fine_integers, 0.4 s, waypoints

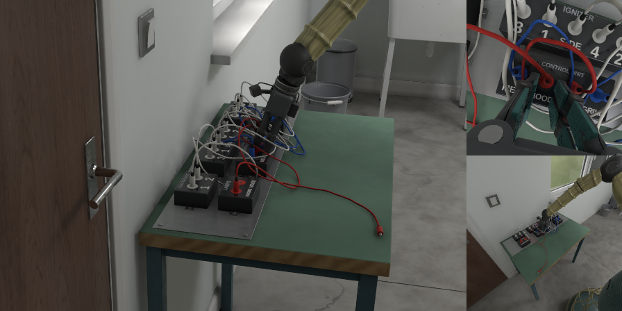R 856 -184 72, 32 -3 -95, -15 -99 -2, 28. Camera 845 1581 802, 5 -91 -40, -100 -6 2
85578,-18371,7163,30894,-2338,5046,2758

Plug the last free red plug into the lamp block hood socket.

82490,-17041,17597,31749,-3926,3594,2761
